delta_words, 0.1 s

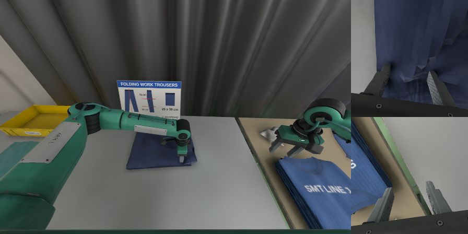R 433 433 265, 0 100 0, -95 0 33, 55. L 31 600 351, 1 100 0, -1 0 100, 63. Base. Head 0 42. Camera 631, 0 67 74, 100 0 0

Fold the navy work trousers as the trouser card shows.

R right 0 L down 2 tipaway 0 close 3 B500500500
